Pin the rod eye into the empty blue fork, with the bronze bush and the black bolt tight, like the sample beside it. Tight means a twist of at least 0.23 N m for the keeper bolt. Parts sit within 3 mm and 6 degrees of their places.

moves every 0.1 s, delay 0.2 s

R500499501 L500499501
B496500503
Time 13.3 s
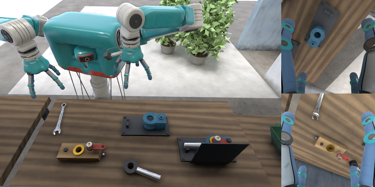C545 R405604370500600500596500472126t500427623i572500623m500572623r428500623e344560409 L492592374500600499404500527126t500573623i573500623m500427623r427500623e550553415

B487500511
B475499524
L503497506 B463499535
R503496505 B453500542
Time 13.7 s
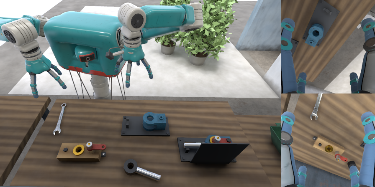C545 R409604375501600501597500475126t500427623i572500623m500572623r428500623e347560413 L495592381500600500403500524126t500573623i573500623m500427623r427500623e553553425

B445501552
B440501561
B439501567
B439501572
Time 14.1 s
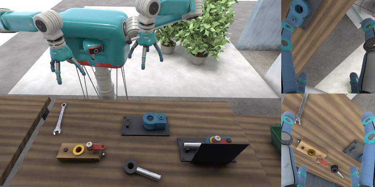C545 R422604394500600501599500484126t500427623i572500623m500572623r428500623e355560423 L507592409500600499401500515126t500573623i573500623m500427623r427500623e559553452

R501500499 L500499500 B441501574
B448502569
B458503563
B469503554
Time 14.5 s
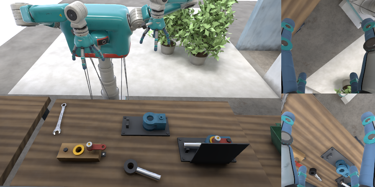C545 R438604421500600500600500498126t500427623i572500623m500572623r428500623e368560440 L520592447500600499400500501126t500573623i573500623m500427623r427500623e566553497

R499500497 B480503542
B492503530
L499499498 B504504525
B514504525
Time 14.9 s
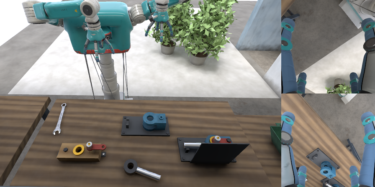C545 R448603434500600500600500509126t500427623i572500623m500572623r428500623e378560448 L528592469500600499400500490126t500573623i573500623m500427623r427500623e567553528

B522504528
B530505532
B538506536
B544506544
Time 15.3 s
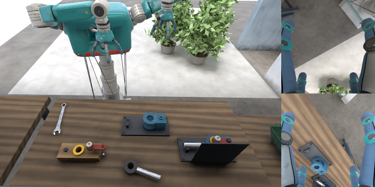C545 R460604429500600500598500520126t500427623i572500623m500572623r428500623e387560438 L535592473501600499402500479126t500573623i573500623m500427623r427500623e568553535

B548507552
B551508557
B554510556
L501500500 B554512555
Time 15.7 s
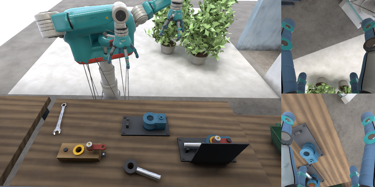C545 R486604417500600500591500541126t500427623i572500623m500572623r428500623e415560407 L550592476501600499409500459126t500573623i573500623m500427623r427500623e568553544

B553513555
B551514549
B547516540
L501499500 B542517533
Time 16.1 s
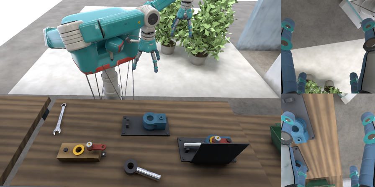C545 R515604409500600500580500560126t500427623i572500623m500572623r428500623e447560385 L564592481501600499420500439126t500573623i573500623m500427623r427500623e566553553

B536518524
B528519512
B519520500
R497498502 L497498501 B510521488
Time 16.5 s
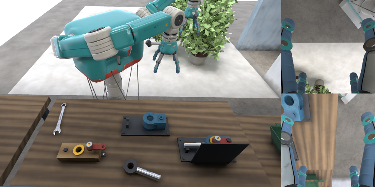C545 R533604407500600501571500570126t500427623i572500623m500572623r428500623e467560375 L572592485501600500429500429126t500573623i573500623m500427623r427500623e565553556

hold
L498498500
hold
L500499502
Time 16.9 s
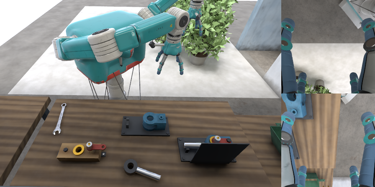C545 R534604404500600501572500569126t500427623i572500623m500572623r428500623e470560371 L574592481501600500428500430126t500573623i573500623m500427623r427500623e568553553

hold
hold
hold
hold
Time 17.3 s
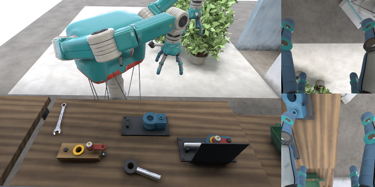C545 R534604404500600501572500569126t500427623i572500623m500572623r428500623e470560371 L575592481501600500428500430126t500573623i573500623m500427623r427500623e568553552

hold
R496502494500509500500t500502500i498500500m500498500r502500500 B500500500
R493507486500519499500t500511500i489500500m500489500r511500500
R489511478500529499500t500512500i488500500m500488500r512500500
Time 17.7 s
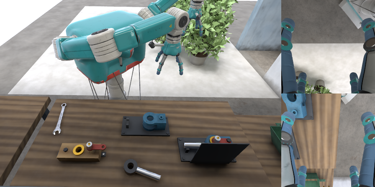C545 R534604404500600500574500568126t500427623i572500623m500572623r428500623e470560371 L575592481501600500428500430126t500573623i573500623m500427623r427500623e568553552

R485514471500537499500t500510499i489500499m500489499r511500499
R481519464499541499500t500504500i501500500m500501500r499500500e475503475
R479522459499541499500t500505501i489500501m500489501r511500501e472503475
R479523456499541499500t500497500i497500500m500497500r503500500
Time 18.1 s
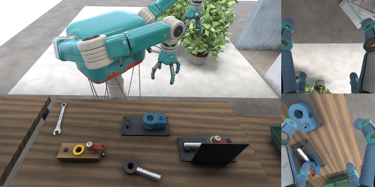C545 R528611391501600499598499519106t500440623i560500623m500560623r440500623e461562361 L575592481501600500428500430126t500573623i573500623m500427623r427500623e568553552

R479524456499542499500t500500499i497500499m500497499r503500499
R478523457499541499500t500502499i501500499m500501499r499500499
R478523456498541500500t500511501i485500500m500485500r515500500
R479523456498541500500t500502500i501500500m500501500r499500500e478506487
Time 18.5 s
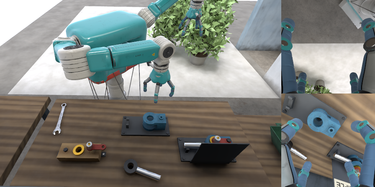C545 R520621373502600497593497464102t500440623i556500623m500556623r444500623e451565353 L575592481501600500428500430126t500573623i573500623m500427623r427500623e568553552

R479523457498541500500i503500500m500503500r497500500e479505489
R479523457499541500500
R479524456499541500500
R479523456498541501500
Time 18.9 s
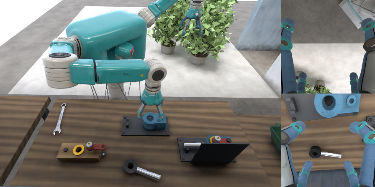C545 R511632354499600495555496417097t500444623i555500624m500555624r445500624e441568346 L575592481501600500428500430126t500573623i573500623m500427623r427500623e568553552

R479523456498542501500
R479523457499541501500e491510495
R479524457499541501500
R481524460499541501500
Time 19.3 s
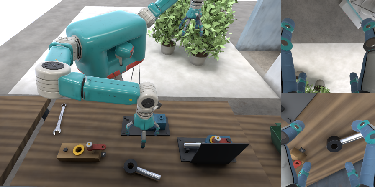C545 R500644331493600496487495401100t500443623i557500623m500557623r443500623e433575342 L575592481501600500428500430126t500573623i573500623m500427623r427500623e568553552

R483524465499540502500
R487523472499540502500
R491522480499540501500
R494518489500532501500
